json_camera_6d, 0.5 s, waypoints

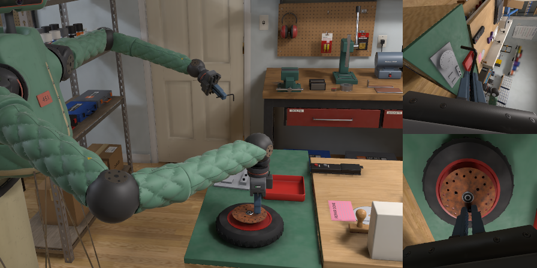R 177 234 1359, 4 93 37, 11 -37 92, 9. L 99 -172 1944, 60 67 -44, 22 -67 -71, 4. Base. Camera 809, -4 -93 -37
{"right": {"position": [0.177, 0.234, 1.359], "rotation": [-0.993, -0.002, 0.115, 0.107, -0.368, 0.924], "gripper": 0.009}, "left": {"position": [0.099, -0.172, 1.944], "rotation": [0.772, -0.332, 0.542, 0.216, -0.665, -0.715], "gripper": 0.004}, "base": [0.000, 0.000, 0.000]}

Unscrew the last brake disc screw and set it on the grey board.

{"right": {"position": [0.177, 0.232, 1.359], "rotation": [-0.844, 0.229, -0.485, -0.534, -0.287, 0.795], "gripper": 0.000}, "left": {"position": [0.100, -0.172, 1.945], "rotation": [0.771, -0.333, 0.543, 0.216, -0.665, -0.715], "gripper": 0.000}, "base": [0.000, 0.000, 0.000]}
